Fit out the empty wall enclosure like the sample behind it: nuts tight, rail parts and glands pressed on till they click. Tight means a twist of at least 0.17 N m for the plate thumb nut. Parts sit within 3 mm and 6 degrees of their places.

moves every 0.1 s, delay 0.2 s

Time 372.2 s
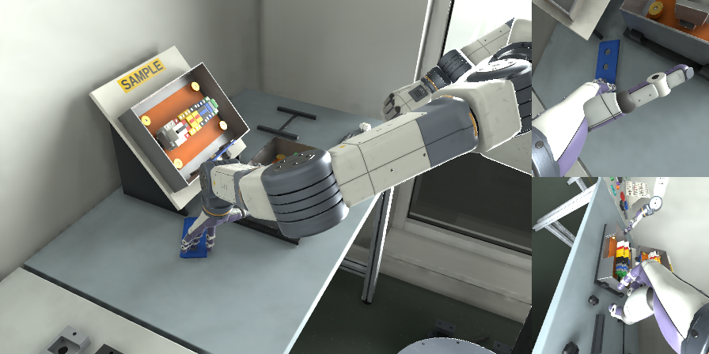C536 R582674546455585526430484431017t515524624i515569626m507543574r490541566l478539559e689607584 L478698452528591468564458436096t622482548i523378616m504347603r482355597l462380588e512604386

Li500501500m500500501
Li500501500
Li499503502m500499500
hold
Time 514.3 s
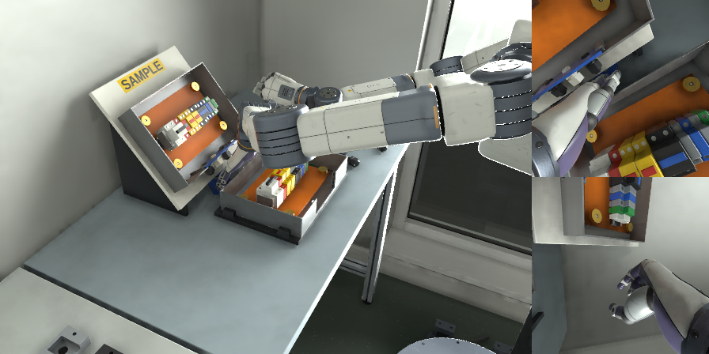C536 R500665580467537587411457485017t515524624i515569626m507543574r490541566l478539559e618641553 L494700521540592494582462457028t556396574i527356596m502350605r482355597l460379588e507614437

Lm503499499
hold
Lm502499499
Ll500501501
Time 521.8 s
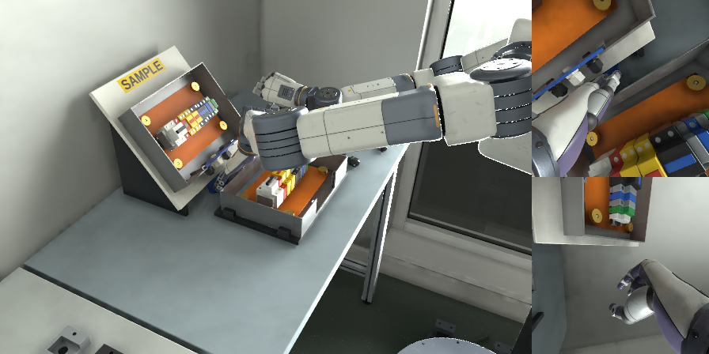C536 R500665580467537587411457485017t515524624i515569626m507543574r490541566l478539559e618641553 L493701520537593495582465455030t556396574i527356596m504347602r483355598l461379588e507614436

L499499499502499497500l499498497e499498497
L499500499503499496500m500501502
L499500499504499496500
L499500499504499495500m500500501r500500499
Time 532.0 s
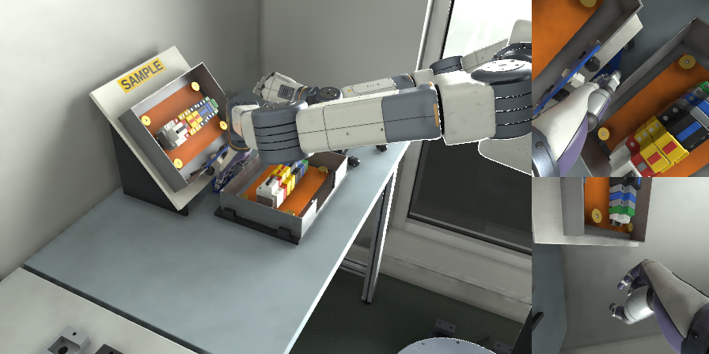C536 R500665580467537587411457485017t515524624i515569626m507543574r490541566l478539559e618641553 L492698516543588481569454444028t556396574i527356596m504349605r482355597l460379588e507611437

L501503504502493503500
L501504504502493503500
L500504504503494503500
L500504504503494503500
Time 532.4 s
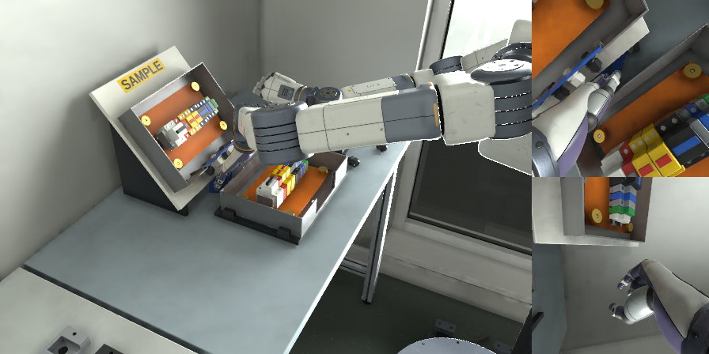C536 R500665580467537587411457485017t515524624i515569626m507543574r490541566l478539559e618641553 L492700518539591487577460450029t556396574i527356596m504347602r482355597l461380588e507612437

L500503503502495502500
hold
hold
hold
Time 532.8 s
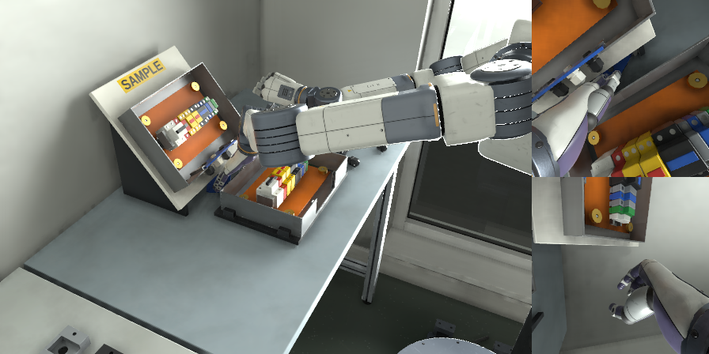C536 R500665580467537587411457485017t515524624i515569626m507543574r490541566l478539559e618641553 L492701520537593494582465455029t556396574i527356596m504347602r482355597l461380588e507613436

L499499500502500499500
L499499499503499497500
L499500498504499495500e499499495
L499500499504500495500
L499500499504500495500
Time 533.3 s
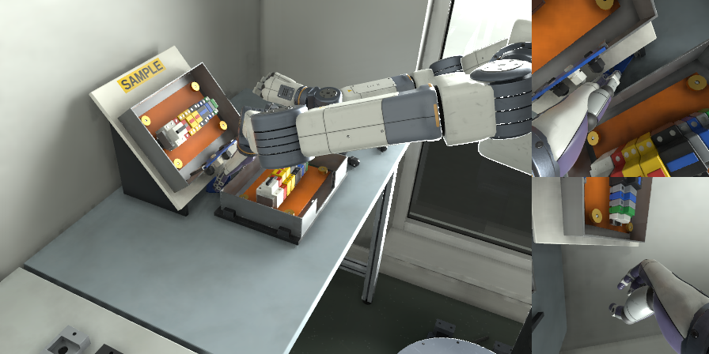C536 R500665580467537587411457485017t515524624i515569626m507543574r490541566l478539559e618641553 L492701520538592496582464455029t556396574i527356596m504347602r482355597l461380588e507613435

R500501500 L500501499504499495500
L500502499504499495500m501500500
L500502498503500494500
L500502497501502494500
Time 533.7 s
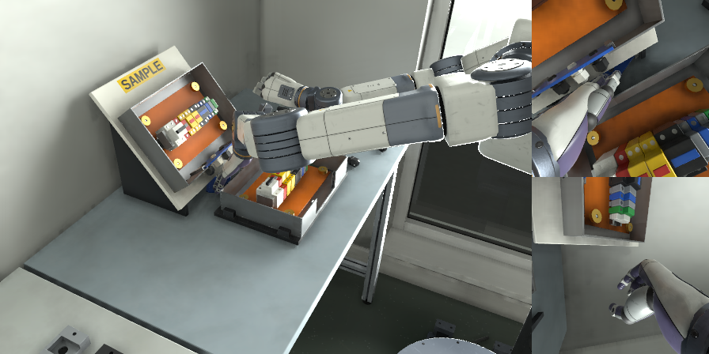C536 R500665580467537587411457485017t515524624i515569626m507543574r490541566l478539559e618641553 L492700520544590502580462454030t556396574i527356596m504346602r482354597l461380588e506613433

L501502496500504495500m501501501r500502502
L501501495499505495500r499503503
L501501495498506495500r499503504
L502501495498506495500
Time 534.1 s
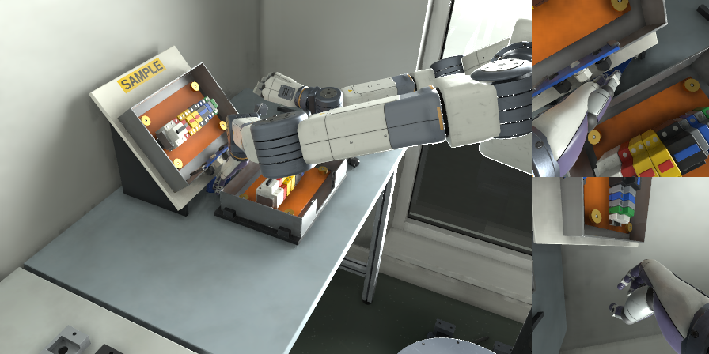C536 R500665580467537587411457485017t515524624i515569626m507543574r490541566l478539559e618641553 L492699519548587504577460451030t556396574i527356596m505346601r483353595l461380588e506614431

L503501494498506495500r499504505
L503501494497506495500m500502502
L502501494497506495500r499505506
L502501495498506495500m500503503r499504505
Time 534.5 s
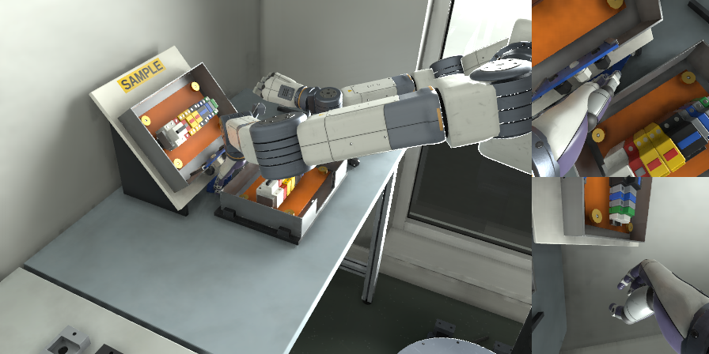C536 R500665580467537587411457485017t515524624i515569626m507543574r490541566l478539559e618641553 L492698516552585498571456445030t556396574i527356596m505346601r483353595l461380588e506614430

L501502494498506495500r499504505
L502502494497506496500r499503504
L502502494497506496500m500503504
L501502495497506496500r499505505
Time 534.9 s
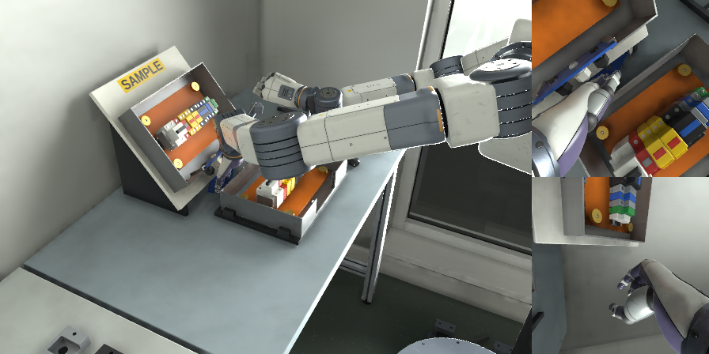C536 R500665580467537587411457485017t515524624i515569626m507543574r490541566l478539559e618641553 L492697514555583493565452440030t556396574i527356596m504346600r483354596l461380588e507614431

L501502495497506496500
L502503495497506496500
L502503494497507495500m500504504r499505504
L502503494497507495500
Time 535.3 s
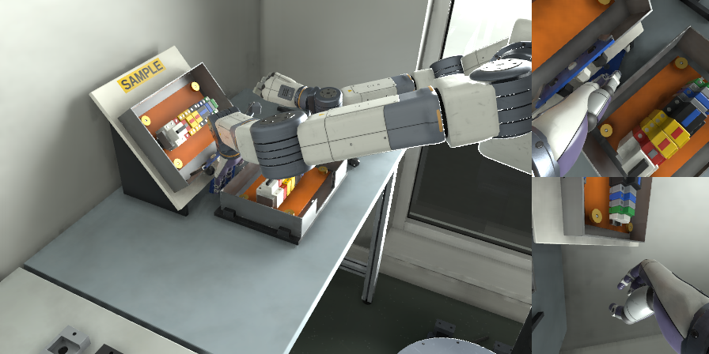C536 R500665580467537587411457485017t515524624i515569626m507543574r490541566l478539559e618641553 L491696513555582487560450437030t556396574i527356596m504346601r483355597l461379588e507614431

L502503495497506495500m501504505
L502503495497506495500r499505505
L502504495497506496500
L502504496497505496500
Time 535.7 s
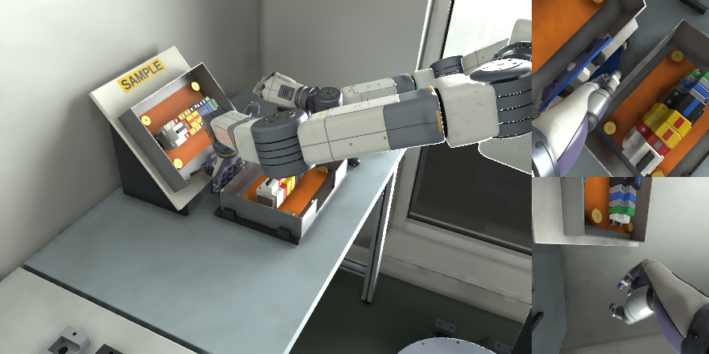C536 R500665580467537587411457485017t515524624i515569626m507543574r490541566l478539559e618641553 L491696511556581481552448433030t556396574i527356596m504346601r482356598l461379588e507615433

Lm501503504
hold
Lm501503503
Lm501504504r500504505
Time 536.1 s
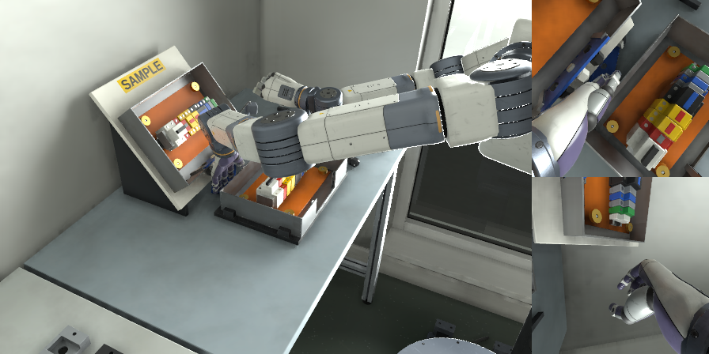C536 R500665580467537587411457485017t515524624i515569626m507543574r490541566l478539559e618641553 L490695510555580478549447431030t556396574i527356596m504346601r482357598l461379588e507615434

L505505500496499499500m502504504
L506505501495498501500m502503503
L506504502495497501500m501502502r500501502
L505504503495497502500m501502501r499500500
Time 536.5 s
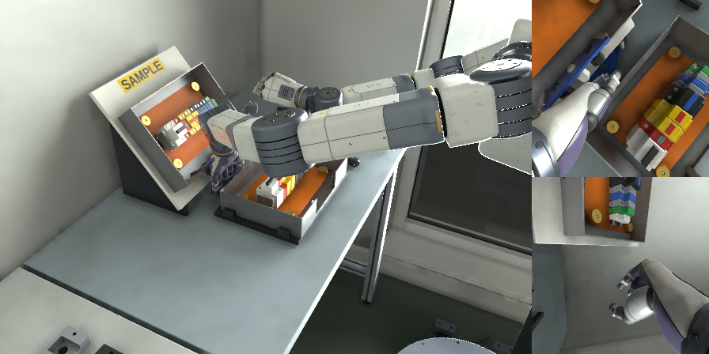C536 R500665580467537587411457485017t515524624i515569626m507543574r490541566l478539559e618641553 L490695510555581478550447431029t556396574i527356596m504348603r482358600l461379588e507614434

L504503503495497502500m501502501e500495508
L504503503496497502500m501502500r500497497e499493508
L504503504496497503500m500500499r500496496e500496508
L503502504496497503500m499500498
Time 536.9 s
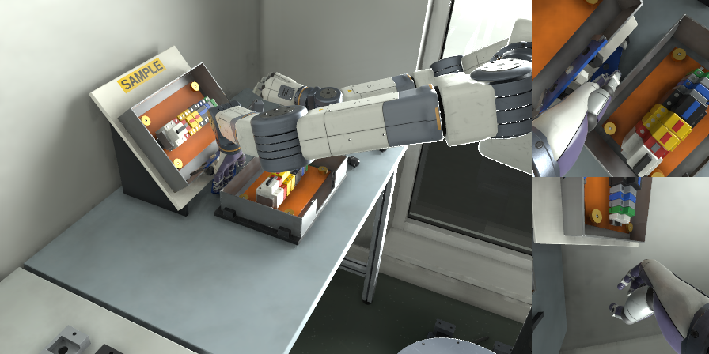C536 R500665580467537587411457485017t515524624i515569626m507543574r490541566l478539559e618641553 L491696512551583477557448437029t556396574i527356596m505349605r482359602l461379588e507612435

L503501504497496502500m499500498
L502500504498494501500m500500498l500501501
L502500504498493501500m500500501
L501500503498493501500l499497497
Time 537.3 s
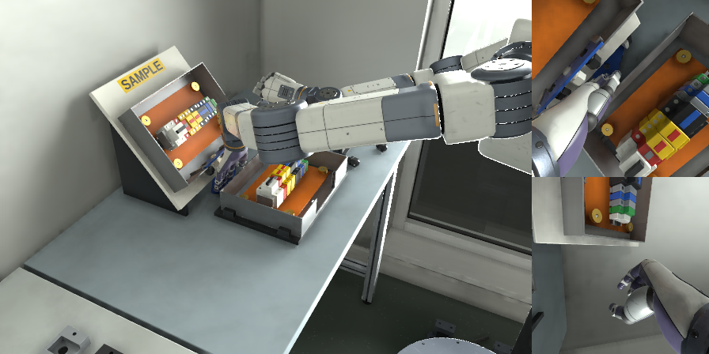C536 R500665580467537587411457485017t515524624i515569626m507543574r490541566l478539559e618641553 L492696514548584477563448443029t556396574i527356596m505348602r482355598l461379588e507611437

L501500504498493501500l499496495
L501500504499493501500m499501501
L501500504499493501500m499500500l500501500
L501500503499494501500m499500500
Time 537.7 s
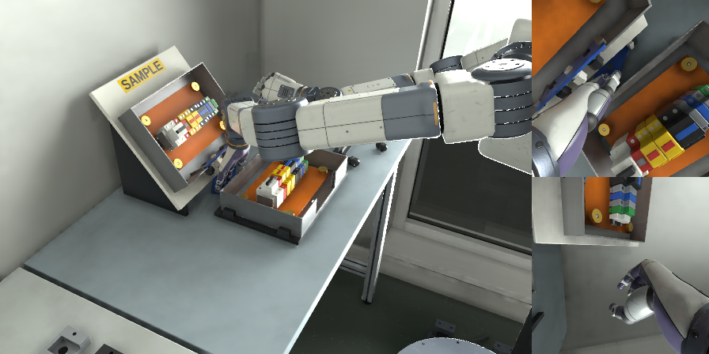C536 R500665580467537587411457485017t515524624i515569626m507543574r490541566l478539559e618641553 L493696515549585480570448451029t556396574i527356596m505348603r482355598l460379588e507610439

L502500502498496500500l500497496
L503499500498499498500m499499499
L503499499498501497500l499496495
L503499499498502497500m499500501
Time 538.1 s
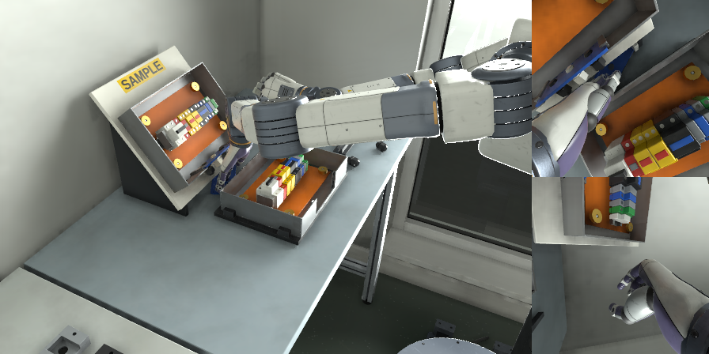C536 R500665580467537587411457485017t515524624i515569626m507543574r490541566l478539559e618641553 L494696517550584482574447458029t556396574i527356596m505347602r482355598l461381589e507610440

L503499500497503497500
L502498499497505497500
L501498499497507497500m500501501
L501498499498507497500m501501501
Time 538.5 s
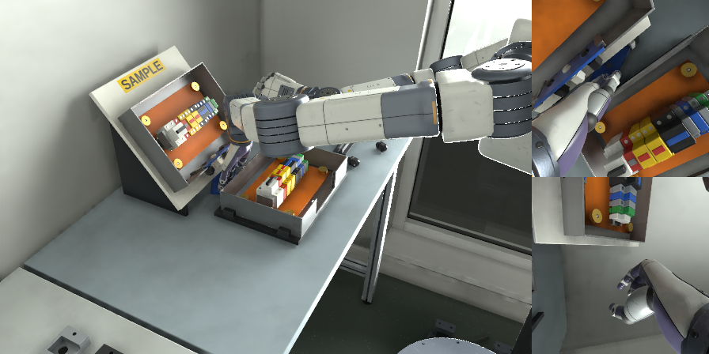C536 R500665580467537587411457485017t515524624i515569626m507543574r490541566l478539559e618641553 L495696516553582478570443457031t556396574i527356596m504345600r482355598l461380589e507610442

hold
Lm502503504
Lm503504505
Lm504504505
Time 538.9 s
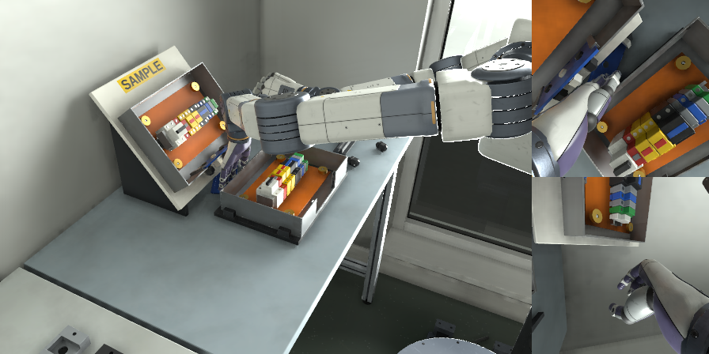C536 R500665580467537587411457485017t515524624i515569626m507543574r490541566l478539559e618641553 L495695516553580472565440453031t556396574i527356596m502343598r482355598l461380589e508611444

R504500499 Lm504504505
R522499493 L501500500501500500500m504505506
R543497487 L501499500502499501500
R554496484e547513520 L501499500502498502500m504506506
R556496484e546509518 L501499500502498503500m504506506
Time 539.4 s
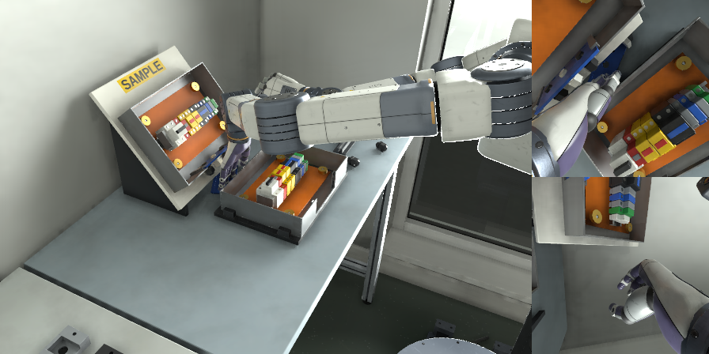C536 R503665579467537587411457485017t515524624i515569626m507543574r490541566l478539559e622643555 L494695516553580472566441453031t556396574i527356596m503344599r482355598l461380588e508610443

R555497484e545508514 L500499500502498503500
R554497484e544507511 L498500500503498502500m500500501
R553496483e543505509 L498500500m498497497
R554496483e542503506 L501500501m497497496
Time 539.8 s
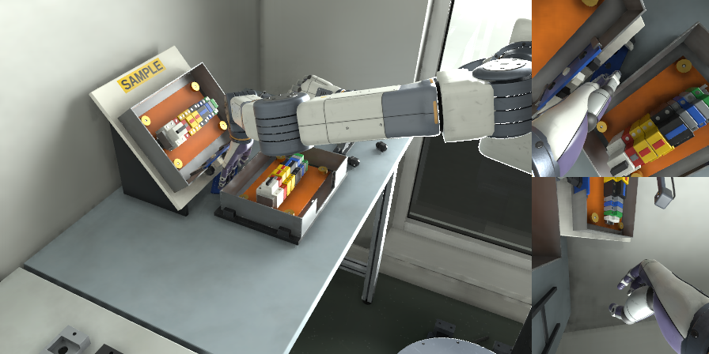C536 R529664571467537587411457484017t515524624i515569626m507543574r490541566l478539559e647648563 L495694516550584477570445454028t556396574i527356596m507351606r482355598l461380588e507610440

R555497484e543501505 L507499510500498501500
R555497484e543499503 L512499520501497502500e503497515
R555497484e542497502 L515499526501496502500
R551497485e539496501 L515499526502495502500m500499500
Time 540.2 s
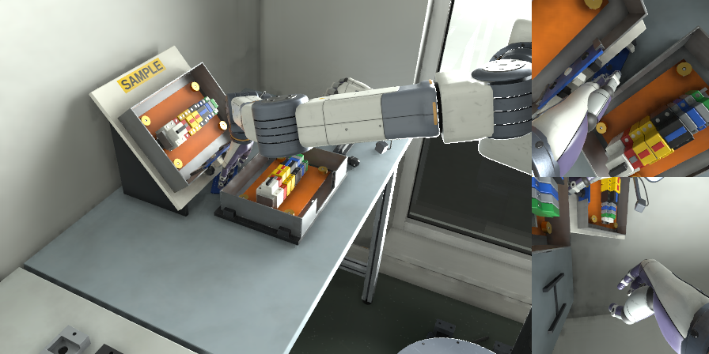C536 R549662564467537587411457484017t515524624i515569626m507543574r490541566l478539559e660648565 L495694517550584479571447454029t556396574i527356596m505348602r482355598l461379588e507610441

R532498490 L514500524502496502500
R512499496 L513501523502498502500
L511502522501498502500
L512503522501498502500
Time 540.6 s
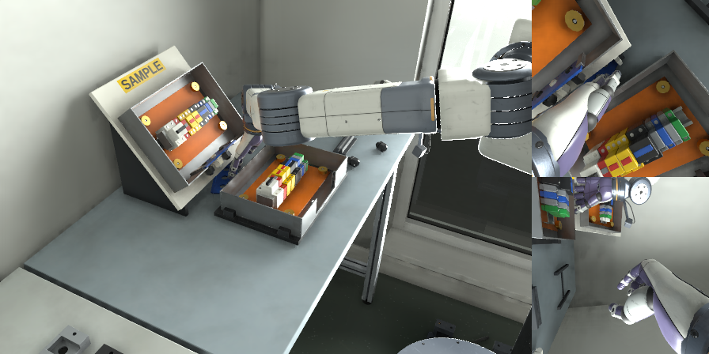C536 R568661558467537587411457484017t515524624i515569626m507543574r490541566l478539559e676647566 L502694528548586484575450457030t556396574i527356596m504346602r482355598l461379588e509610448

L512502522501498502500
L513502521501498502500
L512503521502497502500
L511504519502497502500e508499517
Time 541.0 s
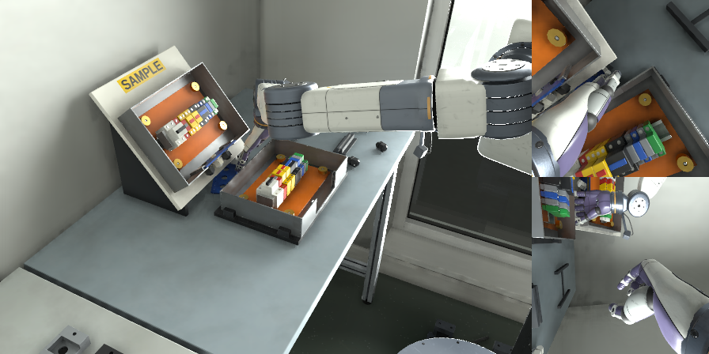C536 R568661558467537587411457485017t515524624i515569626m507543574r490541566l478539559e676647565 L507695538546588487578453459030t556396574i527356596m504346602r482355598l461379588e512611456

L507502512e505498512
L502500505
hold
hold
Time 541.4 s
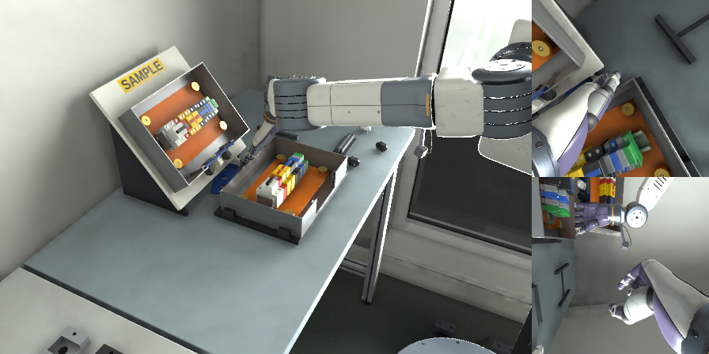C536 R568661558467537587411457485017t515524624i515569626m507543574r490541566l478539559e676647565 L511696545545589490580455460030t556396574i527356596m504346602r482355598l461379588e516611462

L498501505498498502500
L497503510496495505500
L498503512495493506500
L497503511495493505500
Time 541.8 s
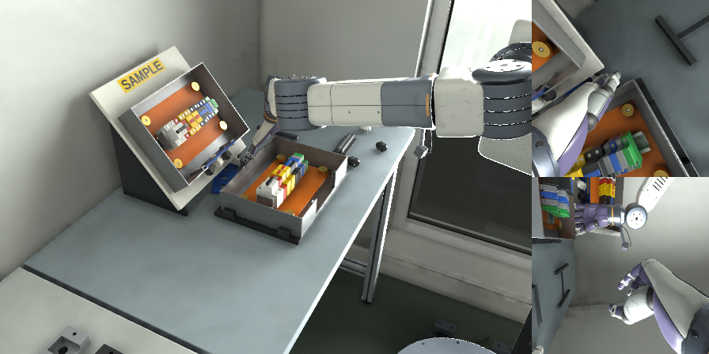C536 R568661558467537587411457485017t515524624i515569626m507543574r490541566l478539559e676647566 L511696546544589490581456462030t556396574i527356596m504346602r482355598l461379588e516612464

L498502507497496503500
hold
L498500498500500502500
L497500496
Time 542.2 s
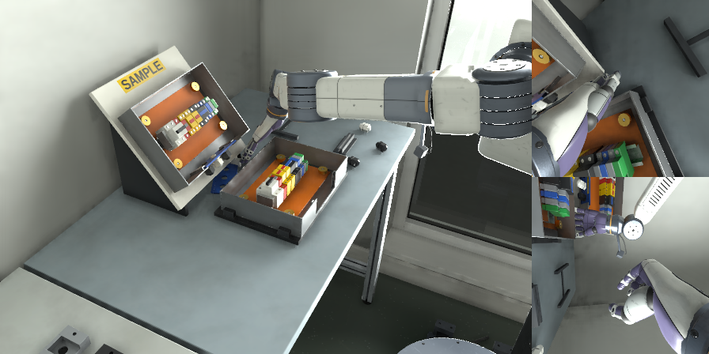C536 R568661558467537587411457485017t515524624i515569626m507543574r490541566l478539559e676647565 L510697550539591487587459471030t556396574i527356596m504347603r482355598l461379588e522612472

L497501495501501502500
L497501495501501502500m499499498
L497500495501500502500
L497499495501500502500m499498497
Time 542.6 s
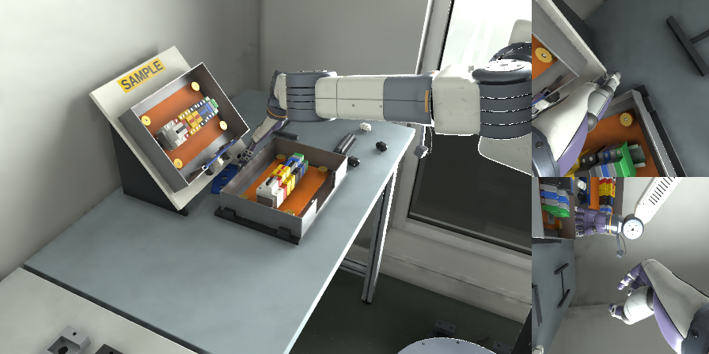C536 R568661558467537587411457485017t515524624i515569626m507543574r490541566l478539559e676647566 L509698549536592488588462471029t556396574i527356596m505348604r482355598l461379588e520612470

L497499495
L497500494501500501500
L498500495501500502500
L497499494
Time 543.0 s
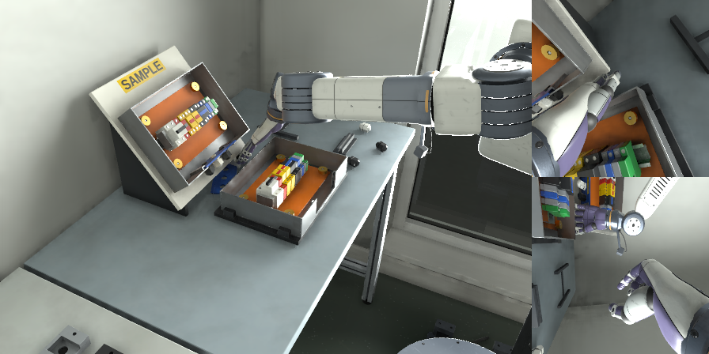C536 R568661558467537587411457485017t515524624i515569626m507543574r490541566l478539559e676647566 L508698547534593489588464470029t556396574i527356596m505348603r482355598l461379588e519611468

L498498493500501500500
L498497491500501498500
L499496490500501498500
L499496488500502497500m499498498
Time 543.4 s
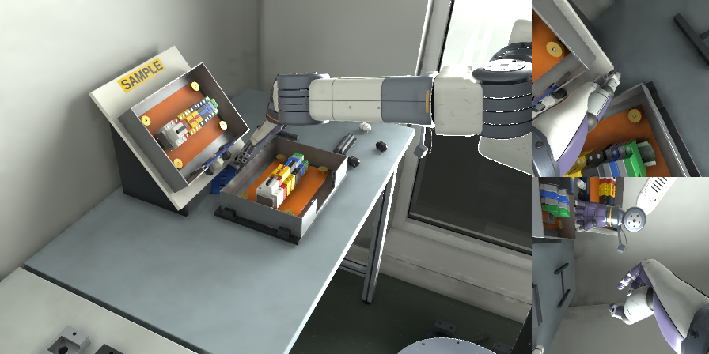C536 R568661558467537587411457485017t515524624i515569626m507543574r490541566l478539559e676647566 L507697544533594489588465468029t556396574i527356596m505347602r482355598l461379588e516610464

L496498482501503496500m500499500
L491499475502504496500m501501501e486495471
L489500470503505496500e485495467
L488500470503504496500e488498467
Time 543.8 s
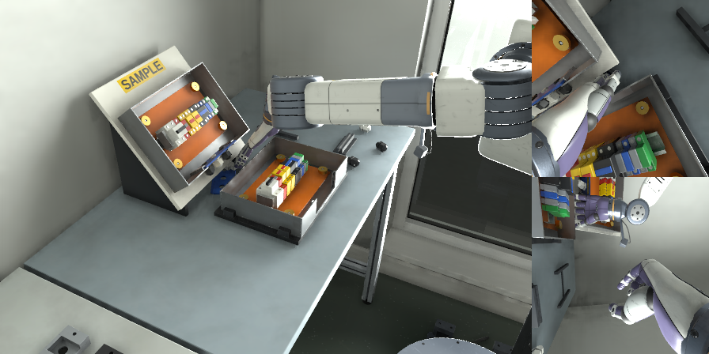C536 R568661558467537587411457485017t515524624i515569626m507543574r490541566l478539559e676647566 L505696537537592489586461465030t556396574i527356596m504345600r482355598l460379588e511609455

L489501476502503496500e492499475
L490502482501502497500
L490502484500502498500
L490502485499501498500
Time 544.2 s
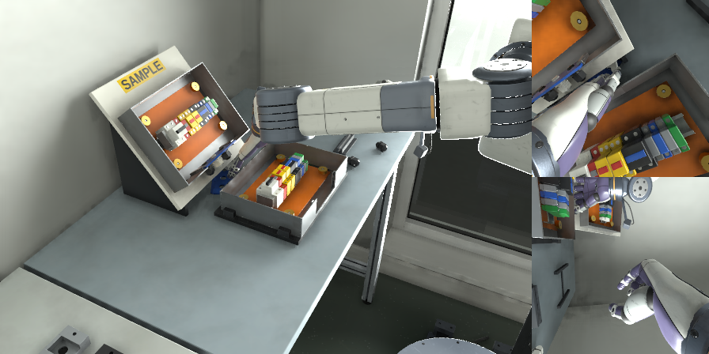C536 R568661558467537587411457485017t515524624i515569626m507543574r490541566l478539559e676647565 L501696527541591490582459460030t556396574i527356596m505347602r482355598l460379588e508608446

L490502484499501498500
L491502485500501498500
L494501491500501499500
hold
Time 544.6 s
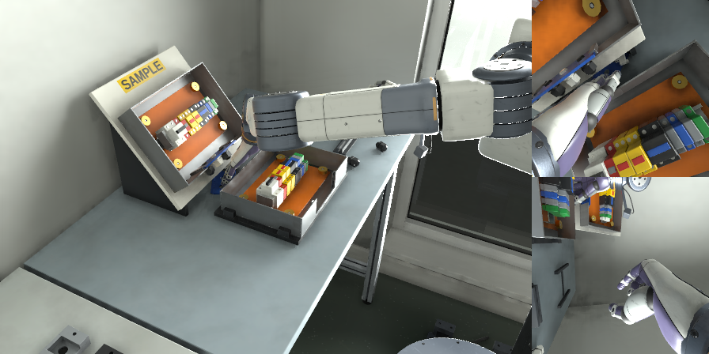C536 R568661558467537587411457485017t515524624i515569626m507543574r490541566l478539559e676647565 L496697520544589489579456458030t556396574i527356596m505347602r482355598l460379588e506608439

L500500500
hold
hold
L498500500500500499500
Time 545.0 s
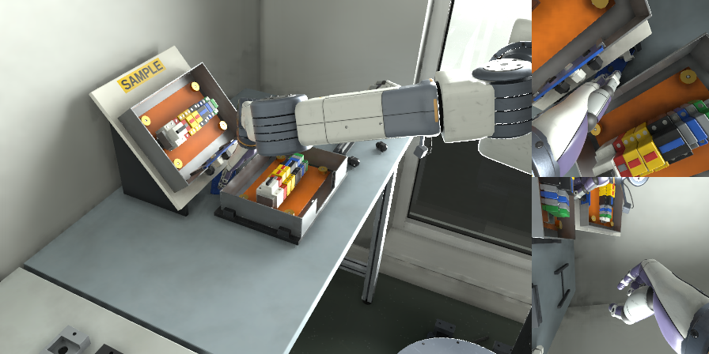C536 R568661558467537587411457485017t515524624i515569626m507543574r490541566l478539559e676647565 L495697518544589488579455457030t556396574i527356596m505347602r482355598l460379588e506608438

L497501501499500498500
L498502501
L499502501499500499500
L499502500499500499500
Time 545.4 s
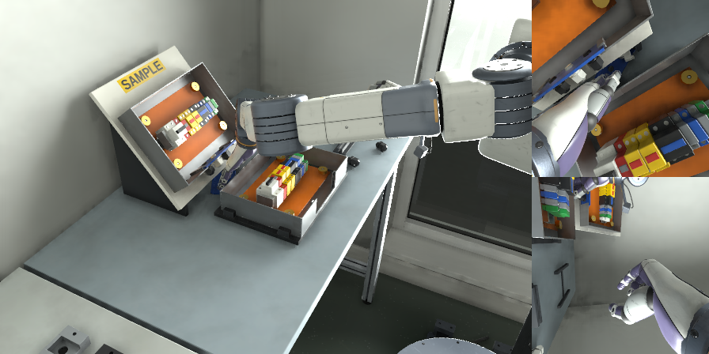C536 R568661558467537587411457485017t515524624i515569626m507543574r490541566l478539559e676647565 L495697518546588487578454458030t556396574i527356596m505347602r482355598l460379588e506609439

hold
L498501497m500501501
L496501494500499500500m499501502
L495501493
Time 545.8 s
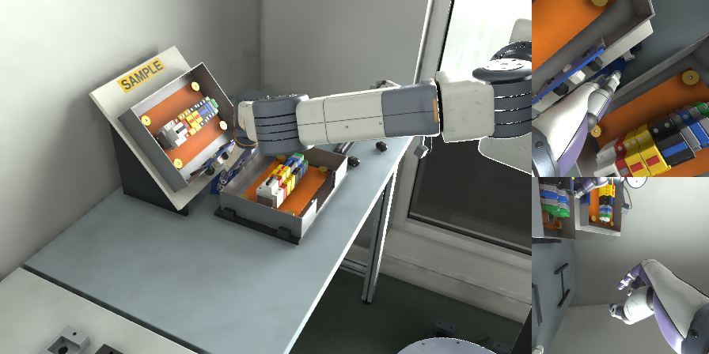C536 R568661558467537587411457485017t515524624i515569626m507543574r490541566l478539559e676647565 L495698518546588487578453458030t556396574i527356596m505346601r482355598l460379588e507609440

L496500493m499500500
L496500493500499499500
L496500492
L495500491499499500500m499499499
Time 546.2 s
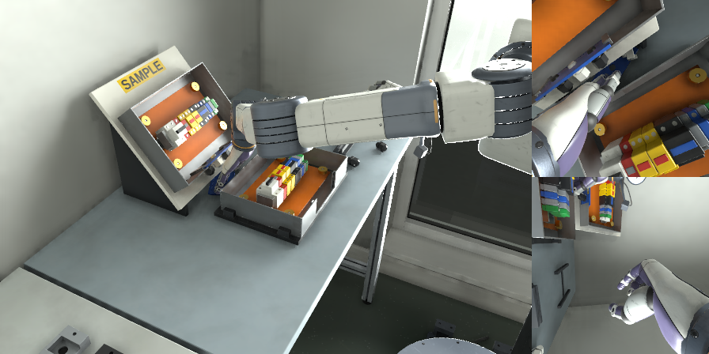C536 R568661558467537587411457485017t515524624i515569626m507543574r490541566l478539559e676647565 L493698516546588487578453459029t556396574i527356596m505347603r482355598l460379588e506609437

L495500490
L495500490500499500500
L495500490
L494501489500499500500
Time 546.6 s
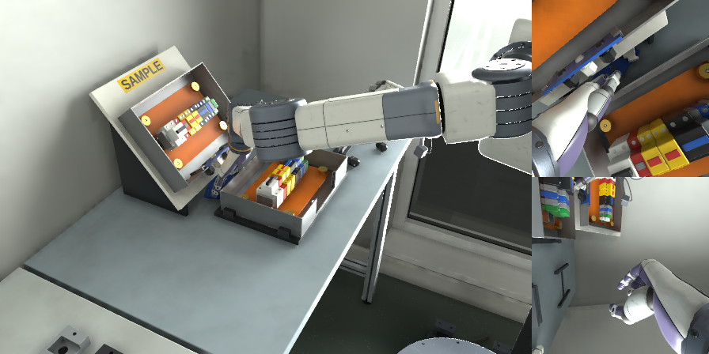C536 R568661558467537587411457485017t515524624i515569626m507543574r490541566l478539559e676647565 L491698512547587487578452460030t556396574i527356596m505346601r482355598l460379588e506609435

L495501490500499500500m498501501e498496494
L495500489500498500500
L495499490
L495500490500498500500
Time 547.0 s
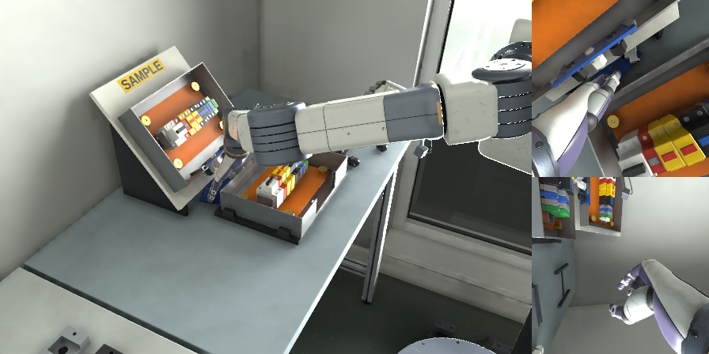C536 R568661558467537587411457485017t515524624i515569626m507543574r490541566l478539559e676647565 L489698508547588488579453461030t556396574i527356596m505346602r482355598l460379588e505608430

L495500490
L496500489500498500500
L496500491l500501501
L497500494l500498497
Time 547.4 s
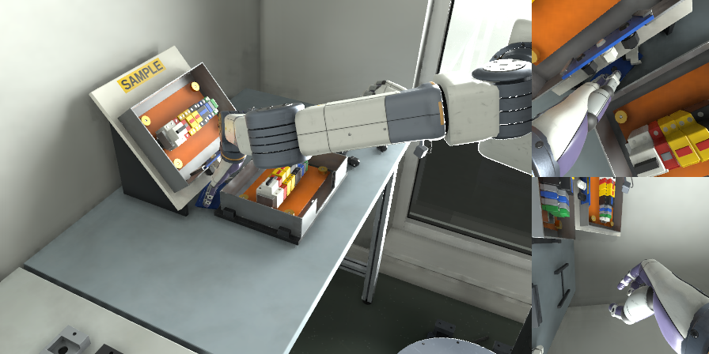C536 R568661558467537587411457485017t515524624i515569626m507543574r490541566l478539559e676647565 L487698504547588489580453462029t556396574i527356596m504347602r482355598l460379588e504607427

hold
hold
hold
L499500499499499499500m500499500
